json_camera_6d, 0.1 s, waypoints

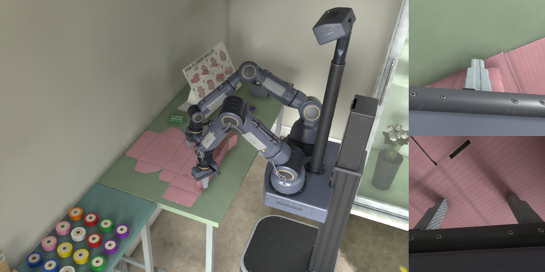R -43 73 2179, -1 79 61, 59 50 -63, 99. L 3 221 1970, 2 76 65, -84 36 -40, 0. Base. Camera 1408, 1 -79 -61
{"right": {"position": [-0.043, 0.073, 2.179], "rotation": [0.807, -0.352, 0.473, 0.590, 0.500, -0.634], "gripper": 0.099}, "left": {"position": [0.003, 0.221, 1.970], "rotation": [0.541, 0.542, -0.643, -0.841, 0.363, -0.402], "gripper": 0.000}, "base": [0.000, 0.000, 0.000]}

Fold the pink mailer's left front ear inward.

{"right": {"position": [-0.039, 0.083, 2.184], "rotation": [0.810, -0.353, 0.468, 0.586, 0.505, -0.633], "gripper": 0.100}, "left": {"position": [-0.003, 0.188, 2.012], "rotation": [0.714, 0.472, -0.517, -0.698, 0.527, -0.484], "gripper": 0.000}, "base": [0.000, 0.000, 0.000]}
